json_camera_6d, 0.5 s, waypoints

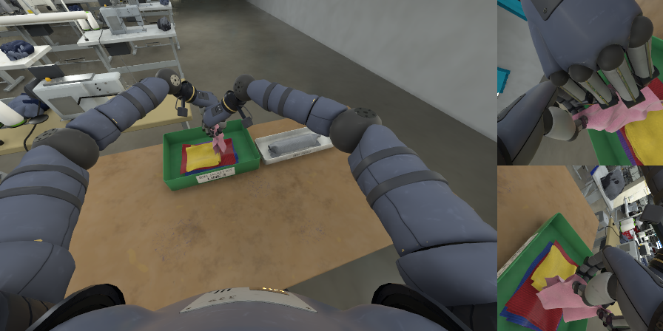R -126 -125 644, -11 35 93, -96 20 -19, 0, tips 16 44 122, 21 59 125, 4 57 125, -12 54 122, -27 55 109. L -155 -202 705, -7 35 94, -96 24 -16, 0, tips 16 -44 122, 21 -58 125, 5 -60 125, -13 -55 122, -27 -57 109. Base. Head 0 52. Camera 619, 0 -61 -79
{"right": {"position": [-0.126, -0.125, 0.644], "rotation": [0.256, 0.914, -0.315, -0.961, 0.204, -0.188], "gripper": 0.000, "thumb": [0.016, 0.044, 0.122], "index": [0.021, 0.059, 0.125], "middle": [0.004, 0.057, 0.125], "ring": [-0.012, 0.054, 0.122], "little": [-0.027, 0.055, 0.109]}, "left": {"position": [-0.155, -0.202, 0.705], "rotation": [0.275, 0.908, -0.317, -0.959, 0.235, -0.157], "gripper": 0.000, "thumb": [0.016, -0.044, 0.122], "index": [0.021, -0.058, 0.125], "middle": [0.005, -0.060, 0.125], "ring": [-0.013, -0.055, 0.122], "little": [-0.027, -0.057, 0.109]}, "base": [0.000, 0.000, 0.000], "head": [-0.002, 0.909]}

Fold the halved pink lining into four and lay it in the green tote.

{"right": {"position": [-0.125, -0.122, 0.647], "rotation": [0.270, 0.860, -0.433, -0.960, 0.208, -0.185], "gripper": 0.000, "thumb": [0.017, 0.056, 0.117], "index": [0.021, 0.048, 0.121], "middle": [0.004, 0.054, 0.123], "ring": [-0.012, 0.053, 0.121], "little": [-0.027, 0.055, 0.109]}, "left": {"position": [-0.153, -0.201, 0.708], "rotation": [0.278, 0.857, -0.435, -0.960, 0.231, -0.159], "gripper": 0.000, "thumb": [0.017, -0.054, 0.117], "index": [0.021, -0.049, 0.122], "middle": [0.004, -0.056, 0.123], "ring": [-0.013, -0.055, 0.122], "little": [-0.027, -0.057, 0.109]}, "base": [0.000, 0.000, 0.000], "head": [-0.003, 0.909]}
